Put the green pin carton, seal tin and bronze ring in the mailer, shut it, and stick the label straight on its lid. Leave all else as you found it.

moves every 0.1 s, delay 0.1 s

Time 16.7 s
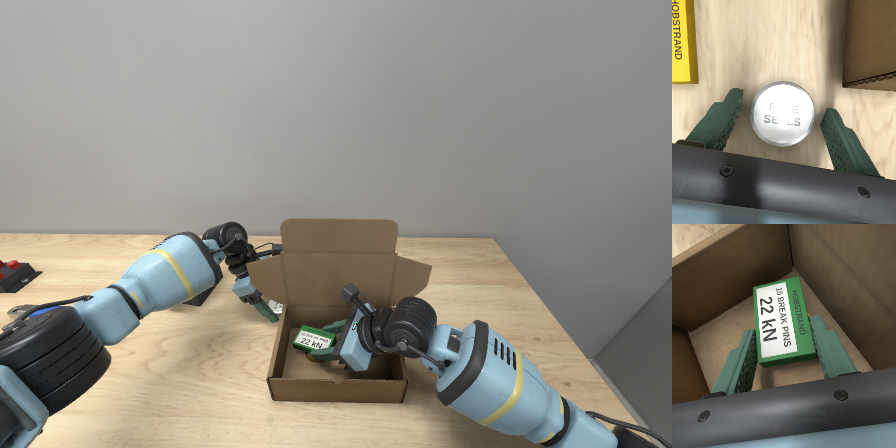C534 R492629331430566527536500593056e593606271 L467635360546588493485500401069e418576291

L500500500500500500495
hold
L499500500500500500495
hold
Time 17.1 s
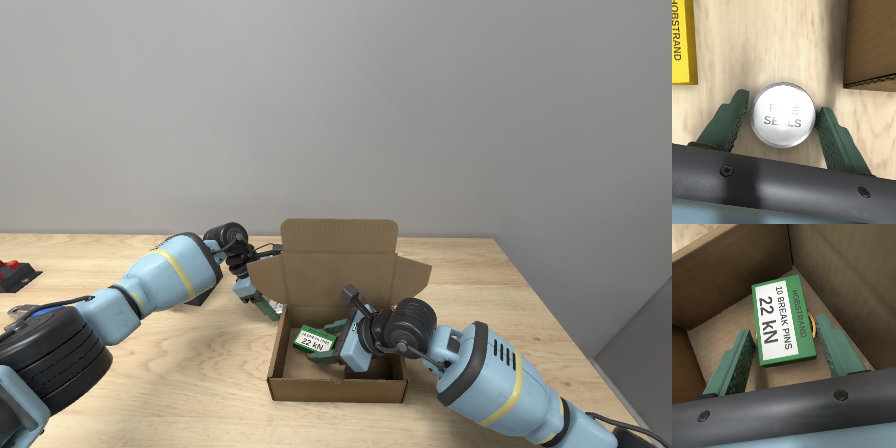C534 R492629331430566527536500593058e593606271 L467635360546588493485500401059e418576292

L500500500500500500495
hold
L500500500500500500495
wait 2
R500488500 L492491497500497500500
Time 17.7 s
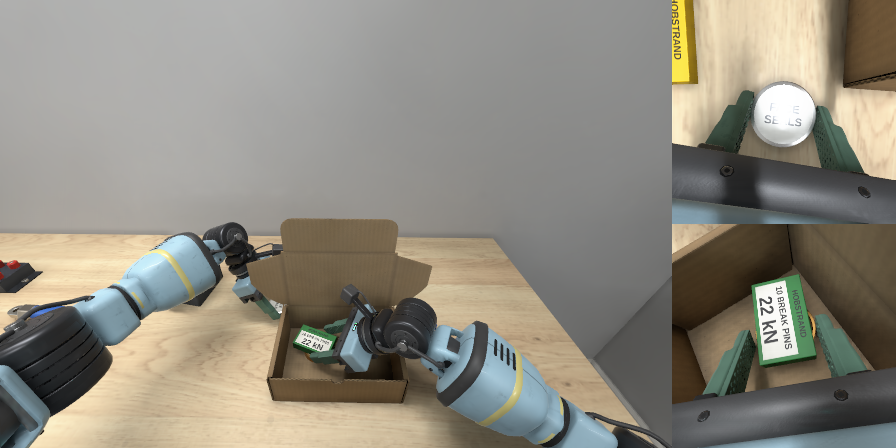C534 R492629331430566527536500593058e593606271 L467635360546588493485500401055e418576292

R500476500 L483481492500494500500
R500466498499501501500 L473472483501494499500
R503465495495503502500 L469468474500495499500
R515467489487509506500 L472466466499496500500
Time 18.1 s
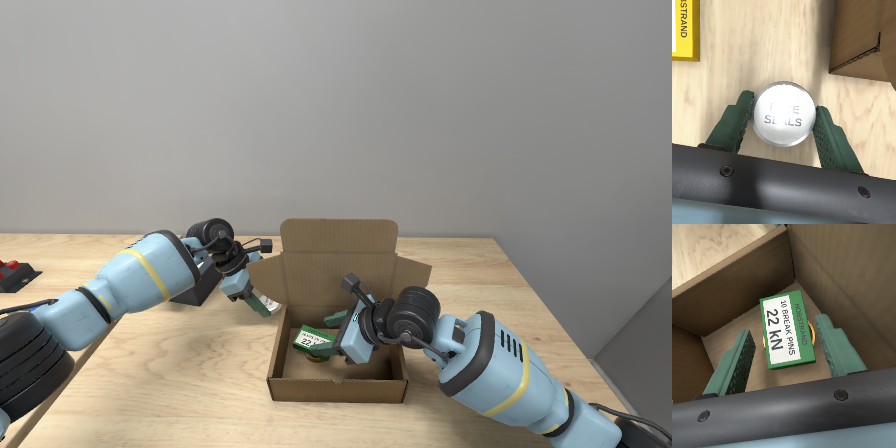C534 R492620330429565527536500593058e594603274 L460628356547588497492501400055e405574287

R526471483478515509500 L481467459499497500500
R534475483473520510500 L496470452499498499500
R536476488471522509495 L511475450499498499500
R537478494470524508500 L528483454
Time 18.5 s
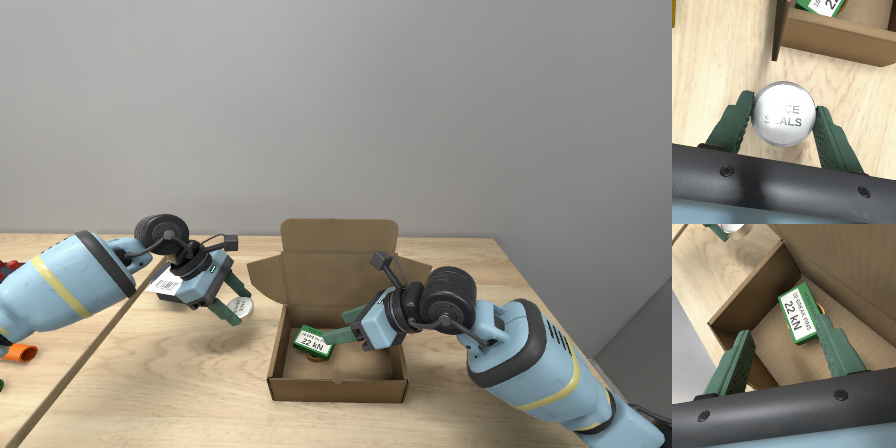C534 R505606324428565523556535575057e603601270 L453613337547588500498501400055e383570273

R537479500470525507495 L541489460499500500500
R536480505471525506500 L550495469e513501512
R534479508472525506495 L554498479e522502519
R532478510471526507500 L557500487
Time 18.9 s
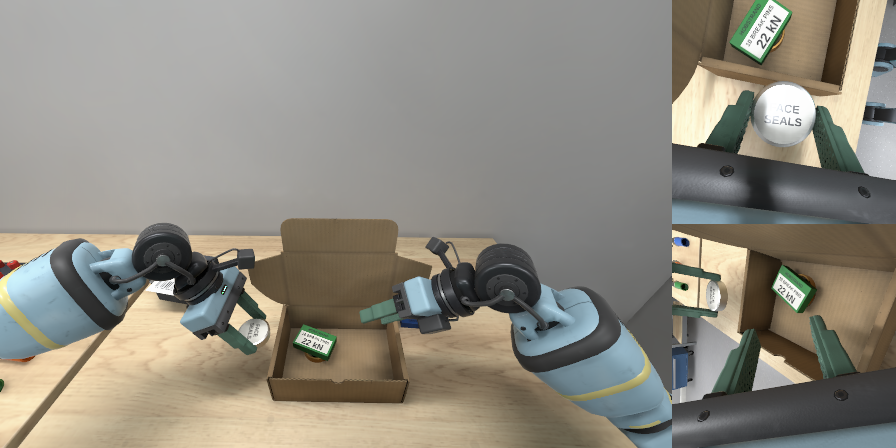C534 R520596325429568520570565528043e610597269 L471609322547588500498500400055e387570277

R530477512471526507495 L559502494
R527477513472525508500 L558503502
R524477513472524509500 L555503509
R520477513472523510500 L546502512
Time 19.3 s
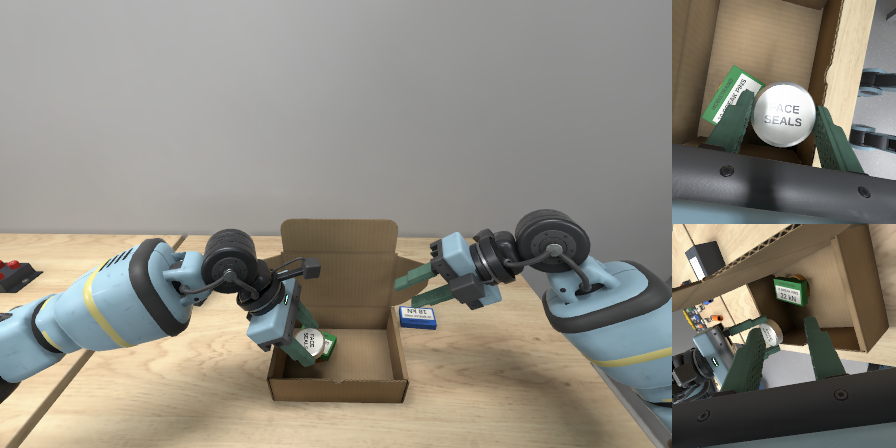C534 R533587330429568517562572471038e612592271 L497610320547588499498500400055e406573288

R516477514472523511500 L536502513
R510477514471522512500 L527503513
R506478514470520513497 L519503511
R500479514469519514500 L510502506
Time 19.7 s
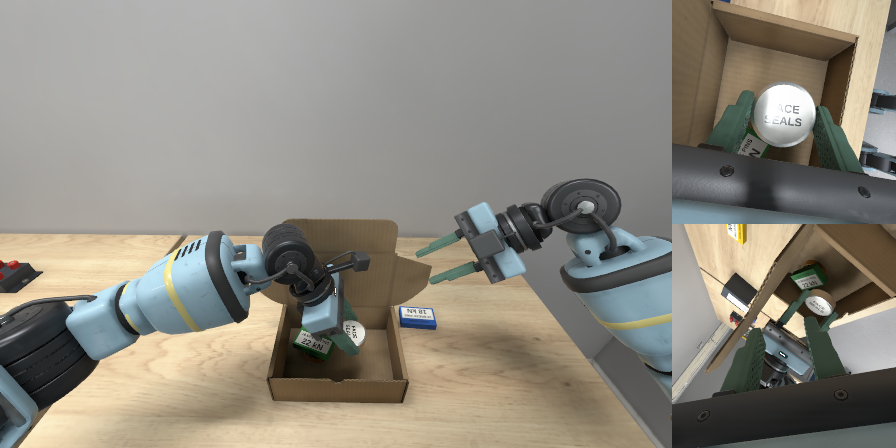C534 R539578335424564514538560430038e612588274 L511611325547588499498500400055e417573292

R495481513468517514500
R490483511469514513500
R487486510472511512500 L499500500
R487491508478508509500
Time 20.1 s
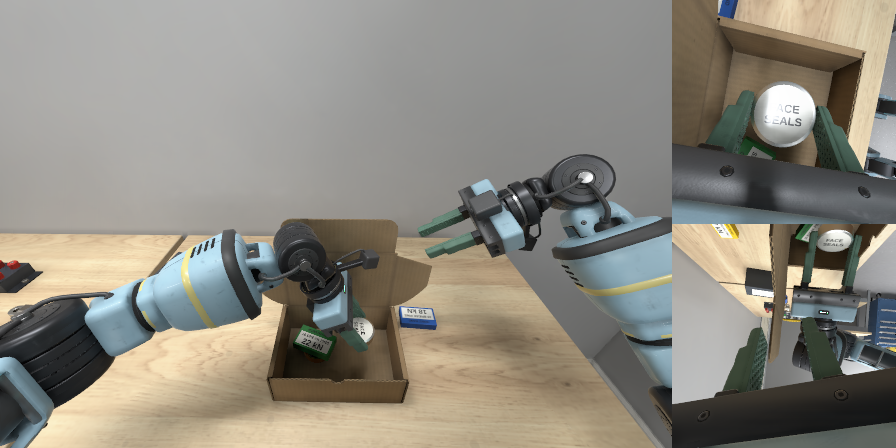C534 R537569342414551505505518402035e606585281 L513611327547588499498500400055e419573293

R490494505486505506500
R495497502493502503500
hold
hold
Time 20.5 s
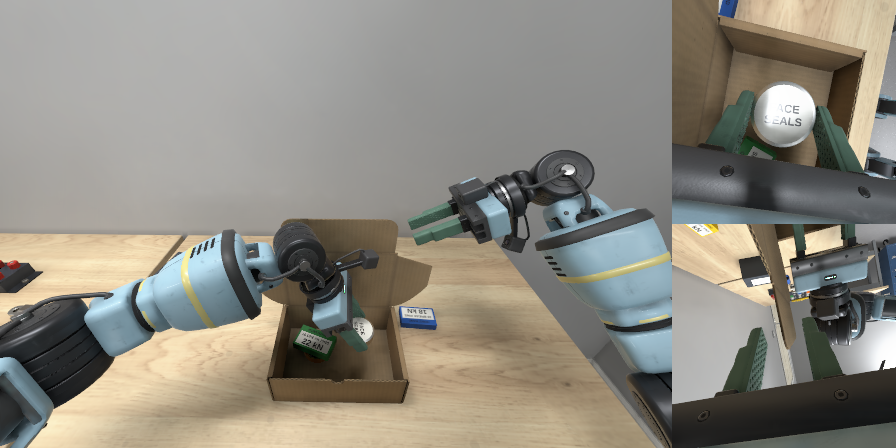C534 R533566343411545501499500400035e604584283 L513611327547588499498500400055e419573293

hold
L501512500
L502526501
L502536501
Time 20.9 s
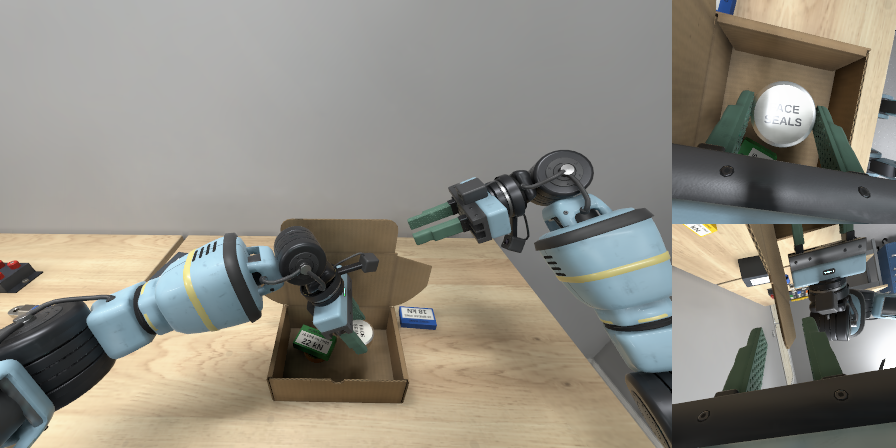C534 R533566343411545501499500400035e604584283 L514617327547588499498500400055e420576292

L501538500
L500533500
L500523500
L500517500
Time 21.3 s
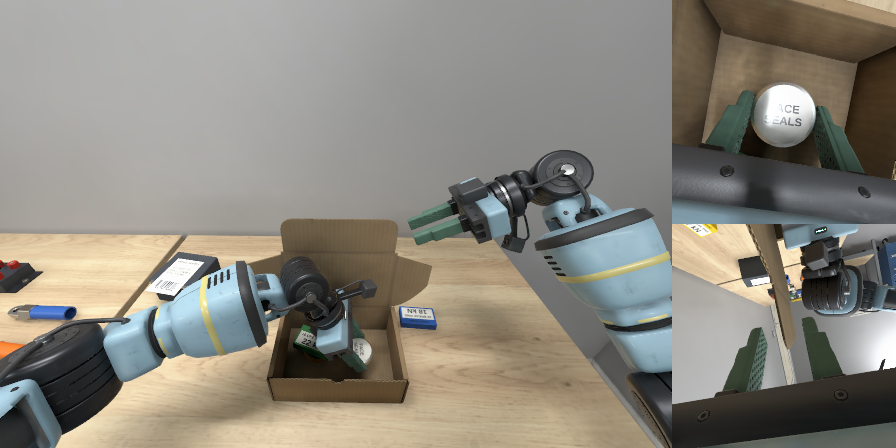C534 R533566343411545501499500400035e604584283 L514631327547588499498500400055e421582290

L500513500500499500511
L500507500
hold
hold
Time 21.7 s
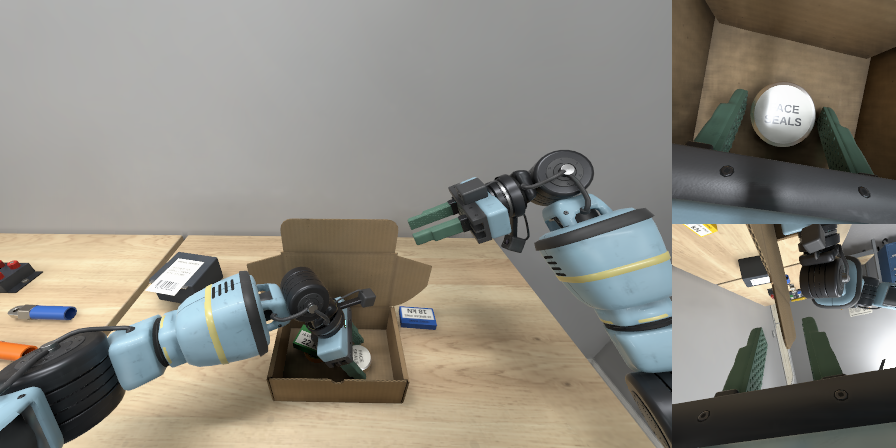C534 R533566343411545501499500400035e604584283 L514635327547588499499500400066e421584289

L500500500
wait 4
L500489500
R498501501 L500477500
R492502501 L499467500500500499500
R485504501500500500475 L496463498
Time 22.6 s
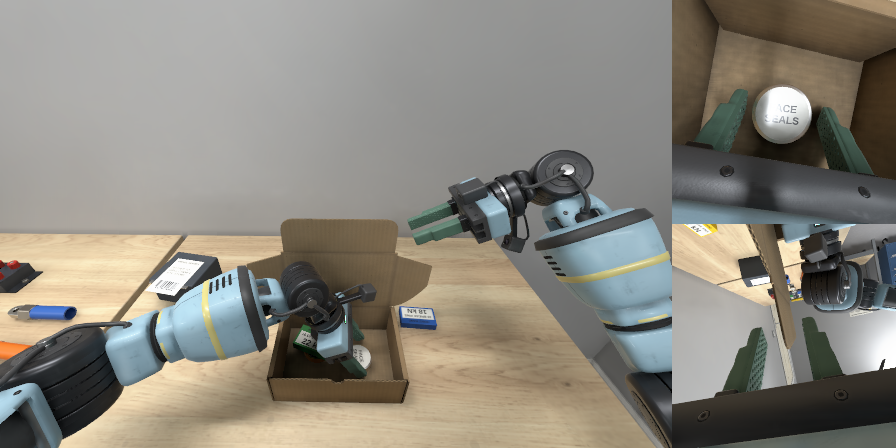C534 R532567344411545501499500400035e603585283 L514628327547588500499500400066e420580290

R481506501 L485459491500501496500
R480507501 L472458483499501493469
R483506501e489506502 L461460482499500494500e454486487
R487505500 L456461485499500495500
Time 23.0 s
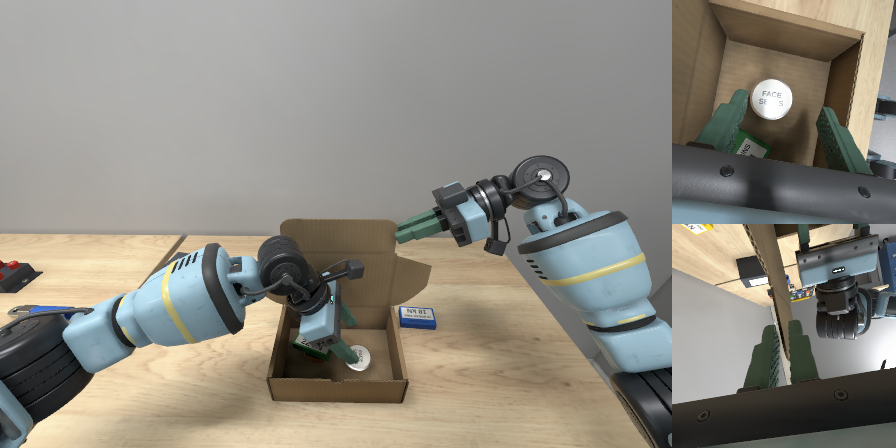C534 R526569344411545501499500400009e600586284 L507612323552585499498500400058e411576289

R494503500 L454464491499500496500
R498501499502501500500 L451466497499500496500
R499501494512500500500 L450468504500500496500
R500502488523500499500 L450470511500501497500
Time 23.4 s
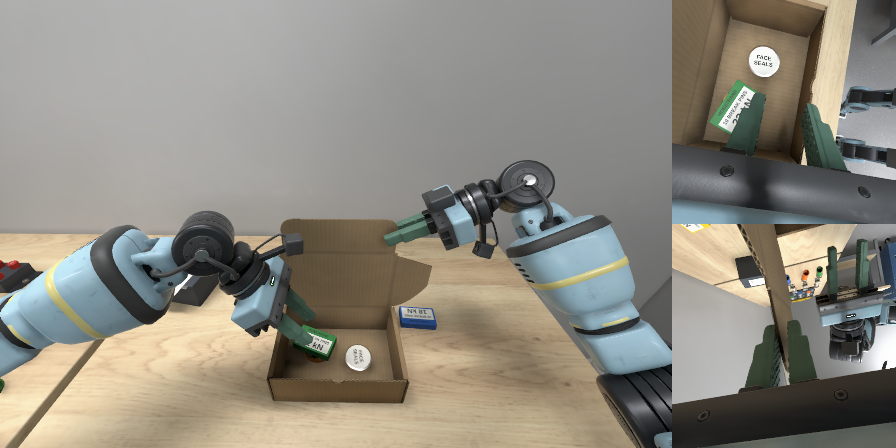C534 R522570344411545502498501400009e598587284 L487596319558582499499500400035e392570281

R501503483533500498500 L451472519499501497500
R500504480540500499500 L454475527499500497500
R499508480543500499500 L459480536
R499510483543500498500e509533460 L466486541500500499500
